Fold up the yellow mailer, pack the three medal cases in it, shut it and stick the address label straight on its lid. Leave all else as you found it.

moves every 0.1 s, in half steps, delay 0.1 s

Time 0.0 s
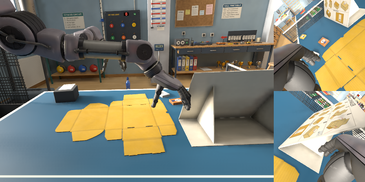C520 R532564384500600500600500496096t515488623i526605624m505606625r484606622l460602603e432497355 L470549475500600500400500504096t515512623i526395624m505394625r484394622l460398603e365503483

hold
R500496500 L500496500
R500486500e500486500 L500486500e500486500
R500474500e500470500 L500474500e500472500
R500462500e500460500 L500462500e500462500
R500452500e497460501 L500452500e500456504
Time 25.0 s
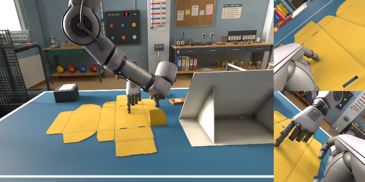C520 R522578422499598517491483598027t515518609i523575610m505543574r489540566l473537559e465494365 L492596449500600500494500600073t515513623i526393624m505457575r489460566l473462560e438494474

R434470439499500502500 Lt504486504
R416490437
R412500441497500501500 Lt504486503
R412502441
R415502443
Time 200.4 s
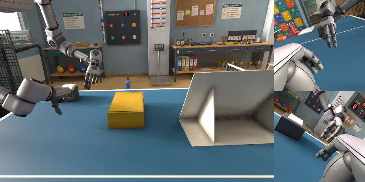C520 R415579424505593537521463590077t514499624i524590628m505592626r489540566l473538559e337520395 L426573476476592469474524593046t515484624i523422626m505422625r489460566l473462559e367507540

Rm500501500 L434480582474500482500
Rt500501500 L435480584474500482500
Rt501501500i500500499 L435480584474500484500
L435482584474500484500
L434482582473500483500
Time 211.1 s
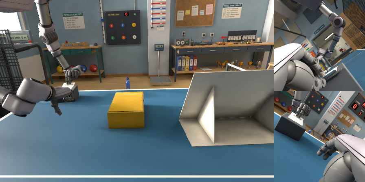C520 R415579424505593537521463590080t515499624i525594626m505594625r489540566l473538559e337520395 L386578512507561421494579561000t515458623i521445625m505445624r488458558l472460553e353501543

L499496502
L501494503l500500499
L501494503i499509497
L501494503t501491497
hold
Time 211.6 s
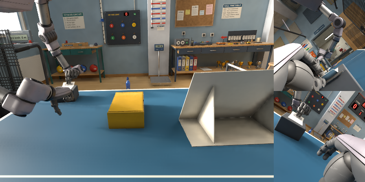C520 R415579424505593537521463590080t515499624i525594626m505594625r489540566l473538559e337520395 L386577511507561421494579561000t515458623i521446625m505445624r488457556l472460551e352500544

L500498504
hold
L501498503
L501490503
L500482500
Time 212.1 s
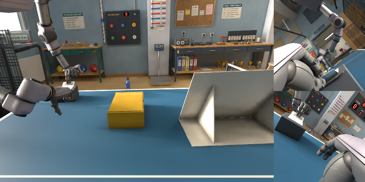C520 R415579424505593537521463590080t515499624i525594626m505594625r489540566l473538559e337520395 L386577511507561421494579561000t515458623i521446626m505445624r488457556l472460551e351500544

L500474500
L499470497
L500464496
L500460496
L501450498
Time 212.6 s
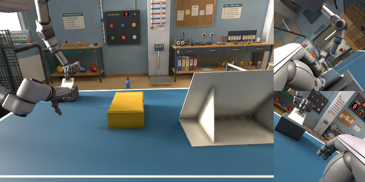C520 R415579424505593537521463590080t515499624i525594626m505594625r489540566l473538559e337520395 L386570511507562422494579562000t515457623i521447625m505446624r488457556l472460551e347494549

L500442500
L500434504
L498434508
L499456506
hold
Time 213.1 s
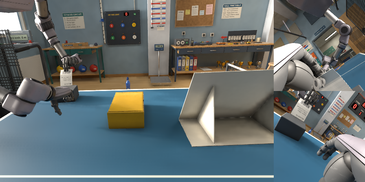C520 R415579424505593537521463590080t515499624i525594626m505594625r489540566l473538559e337520395 L386554511507562422494578562000t515457623i521447625m505446624r488457556l472460551e342479560

hold
hold
R500450500 L489490477500518500500
R500408500 L478478451500536500500
R501428498 L475472438500544500500i499509496m500504498
